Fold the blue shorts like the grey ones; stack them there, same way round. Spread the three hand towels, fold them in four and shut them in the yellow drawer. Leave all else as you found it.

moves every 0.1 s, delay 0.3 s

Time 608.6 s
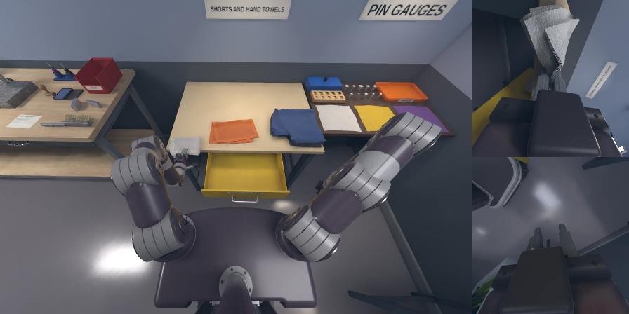C558 R607697315500600497556502583035e602569312 L429690386500528596500404528013e429607328 E500558

L513462490498515501500
L519466487497518501500
L523471485497518501500
L526479486497518501500
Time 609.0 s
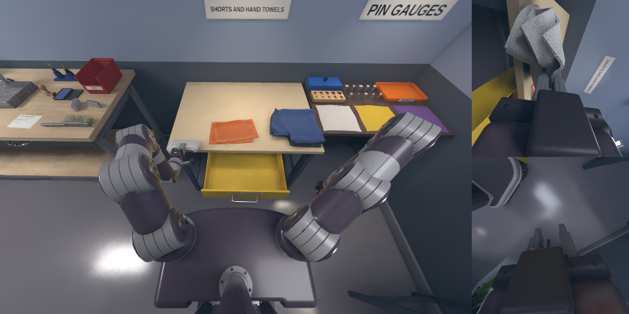C558 R607697315500600497556502583035e602569313 L431675383507530595503405530013e428591325 E500558

L528487487497519501500
L529494487497518502500
L531496486497518502500
L533497486497518503500
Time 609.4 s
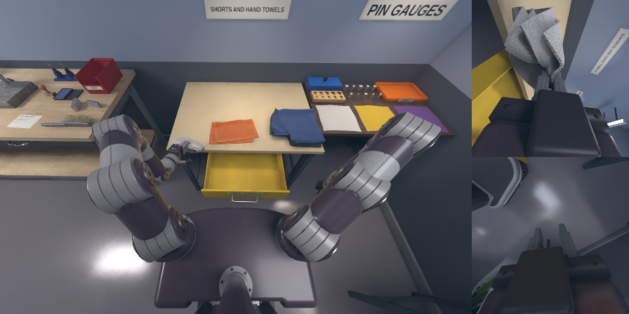C558 R607697315500600497556502583035e602569313 L441664378530534589512406532013e426577320 E500558

L536498486497518503500
L538498486497519503500
L539498487497519503500
L539499487497518502500
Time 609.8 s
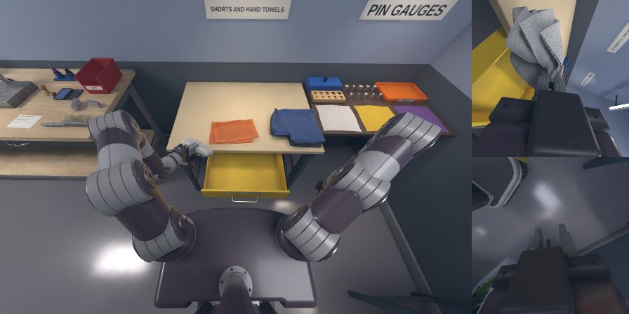C558 R607697315500600497556502583035e602569313 L454663372549539577522408533012e428572319 E500558

L541500487497518502500
L541500489498518503500
L542501490498518503500
L543502491498517503500
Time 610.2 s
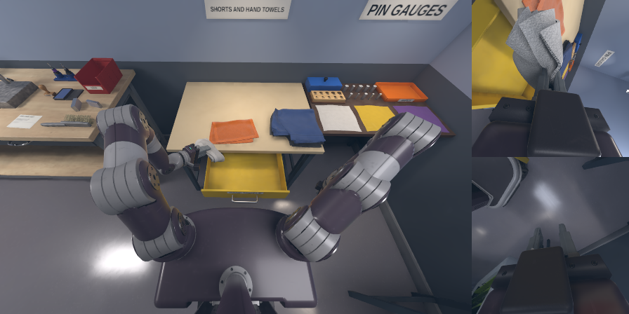C558 R607697315500600497556502583035e602569313 L470662367566545561533410530012e434569321 E500558

L545504491499516504500
L546505490499516504500
L548506490499517503500
L547508491499517503500
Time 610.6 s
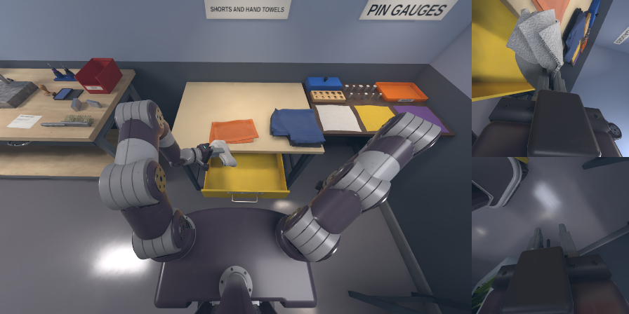C558 R607697315500600497556502583035e602569313 L488663363576549542543413524012e444567324 E500558

L548509491500516503500
L547509492500515503500
L546508493500513503500
L544509495500510502500
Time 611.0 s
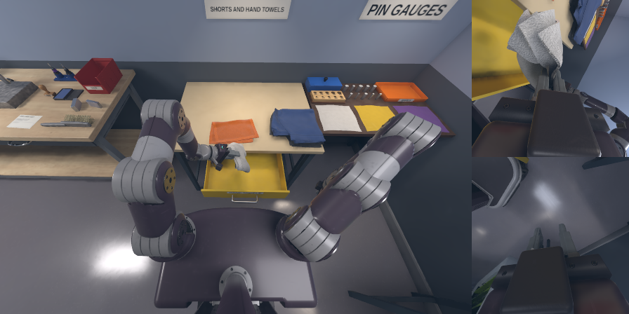C558 R607697315500600497556502583035e602569313 L508667360581554522552416514012e457569327 E500558

L544510496500508502500
L544511498501507501500
L543511499501507501500
L536510500501506501500
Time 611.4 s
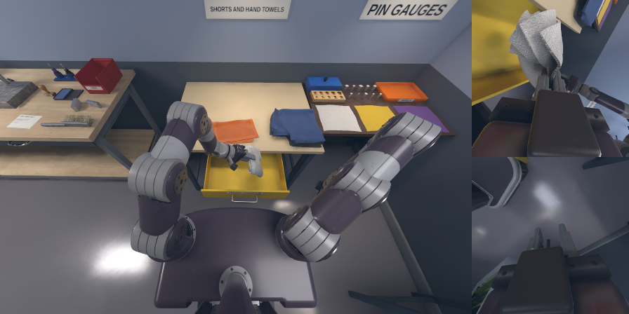C558 R607697315500600497556502583035e602569313 L527671357582557508557418506012e471573329 E500558

L527507500501504501500
L514503500
hold
L499499499
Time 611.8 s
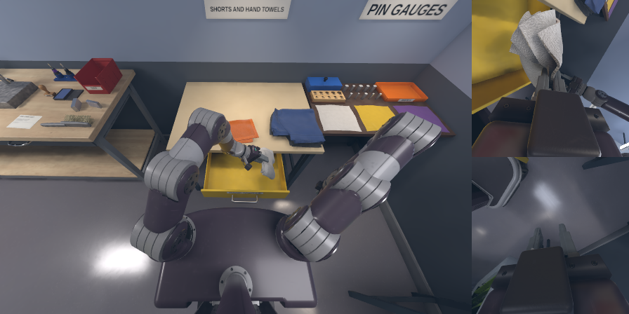C558 R606697315500600497556502583035e602569313 L544676357581559501559419501012e482579329 E500558

hold
L499499499501501500500
hold
hold
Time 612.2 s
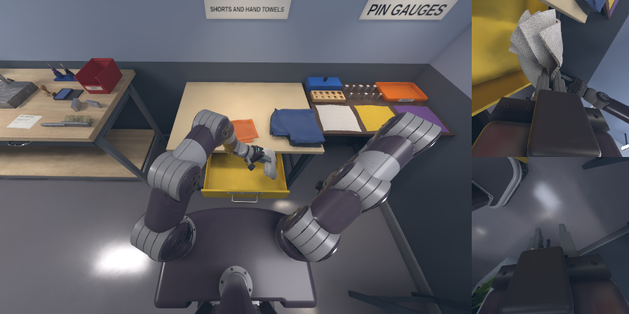C558 R606696315500600497556502583035e602569313 L546676357581559501559419500012e485580329 E500558

hold
hold
hold
hold
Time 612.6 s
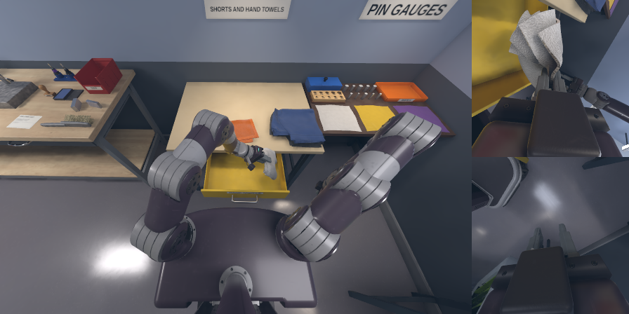C558 R606697315500600497556502583035e602569313 L546676357581559500559419500012e485580329 E500558

hold
L501504499
L502510499
L503516498501501499500
L503520498
L501522498501501499500
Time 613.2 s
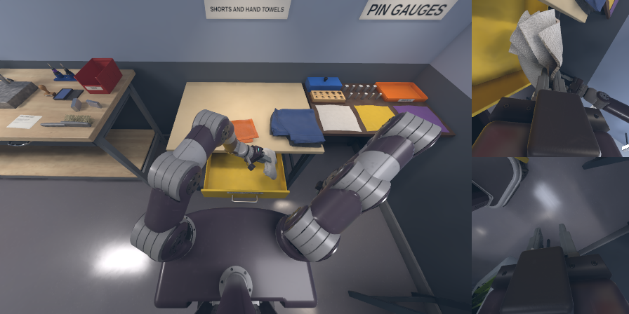C558 R606697315500600497556502583035e602569313 L546677357581559500559419500012e485581329 E500558

L500521499501501499500
L499522499501500499500
L498522499
L497522499
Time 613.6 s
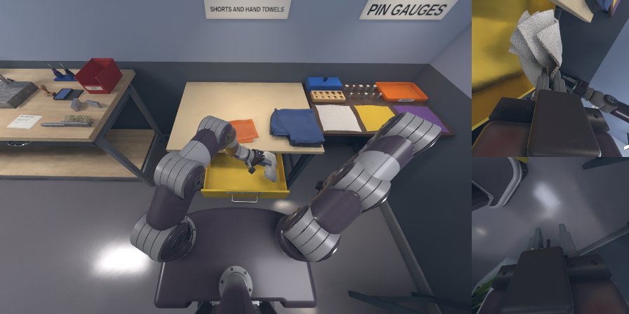C558 R606697315500600497556502583035e602569313 L548685357581558499558419499012e487589331 E500558

L497521499
L494520499
L490518499
L486516500
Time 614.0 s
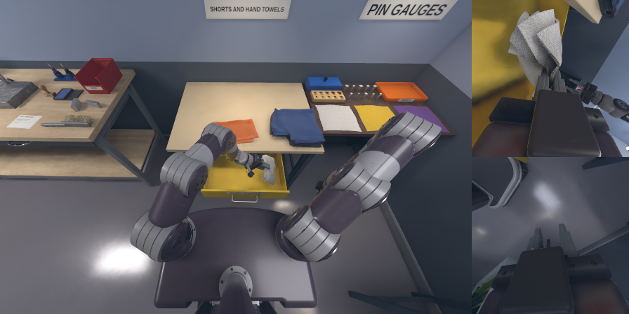C558 R606697315500600497556502583035e602569313 L548695357582557499557418499012e487598332 E500558

L483516499
L482517499
L482518499
L484518500501500501500
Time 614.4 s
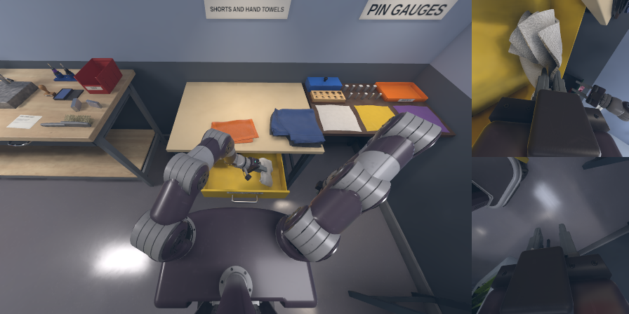C558 R606697315500600497556502583035e602569313 L544703357582557500557418499012e485606334 E500558

L487518499500500502500
L491520499500500504500
L495521500501500505500
L500519500501500505500
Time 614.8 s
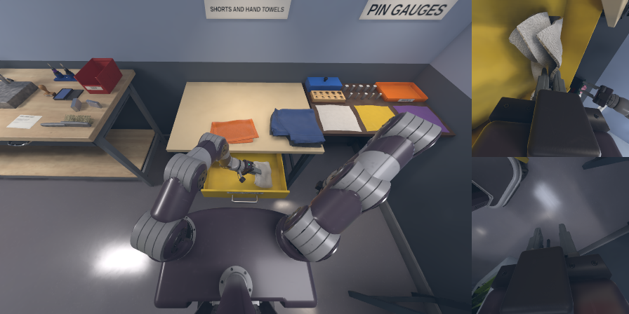C558 R606697315500600497556502583035e602569312 L537711357582557500557418499012e481612335 E500558

L502514499501500505500
L501507499
hold
L499499499500500500500
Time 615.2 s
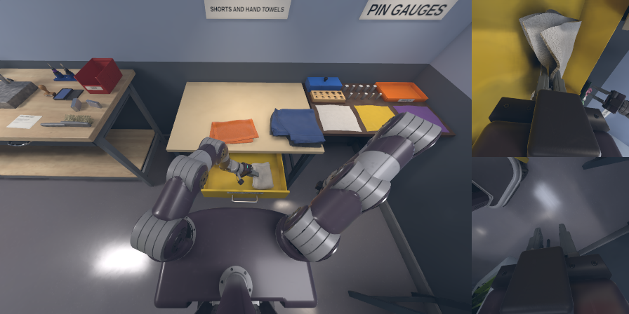C558 R607697315500600497556502583035e602569313 L535720357579562500562421499012e481619335 E500558

hold
L499499499500500500517
L498499499500500501500
L495498499499500501500
